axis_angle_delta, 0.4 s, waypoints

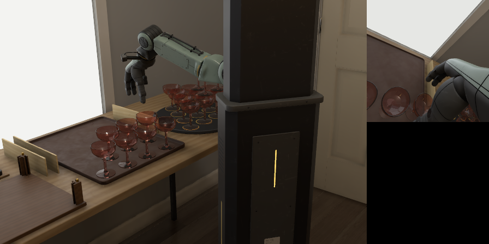R 454 287 991, 0 0 -100, 97 25 0, 95, tips 20 -1 149, 31 113 150, 8 113 150, -13 48 79. Camera -1223 453 1509, 92 -19 -35, -21 -98 -3

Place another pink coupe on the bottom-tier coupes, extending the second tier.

position: -7.7 12.1 -6.8; rotation: 0.02 -0.01 -1.00 17.4; gripper: 9.5; thumb: 0.0 0.0 0.0; index: 0.0 0.0 0.0; middle: 0.0 0.0 0.0; ring: 0.0 0.0 0.0
